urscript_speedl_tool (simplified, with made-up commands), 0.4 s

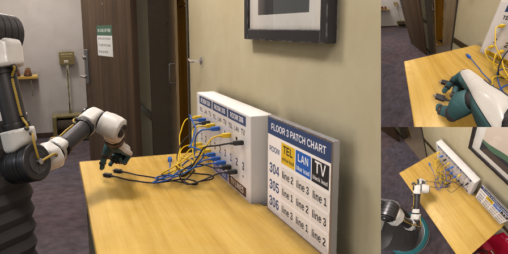R -286 446 1674, -46 84 28, 51 0 86, 15, tips 15 26 125, 15 69 125, 6 44 74, -10 40 66, -22 39 59. Base. Camera 496, 0 19 98, 100 2 0

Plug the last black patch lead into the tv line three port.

speedl(in_tool([-0.014, 0.030, 0.033, -0.01, 0.21, 0.00]), a=5)
rq_move(214)
set_thumb([0.000, 0.000, 0.000])
set_index([0.000, 0.000, 0.000])
set_middle([0.000, 0.000, 0.000])
set_ring([0.000, 0.000, 0.000])
set_little([0.000, 0.000, 0.000])
set_base([0.000, 0.000, 0.000])
